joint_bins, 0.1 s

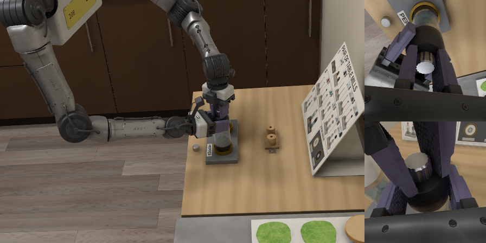R joints 8 4 -38 71 -28 6 36, 503 35 982, 77 62 -18, 63 -78 0, 55. L joints 48 15 -75 77 50 -83 -52, 502 34 1020, 0 0 -100, 93 -37 0, 24. Torso joints 637. Base. Camera 998 -1519 2127, -31 76 -57, 95 30 -11

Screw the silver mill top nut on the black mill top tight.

128 128 128 128 128 128 128 122 133 128 121 127 133 132 88 0 128 128 128 128
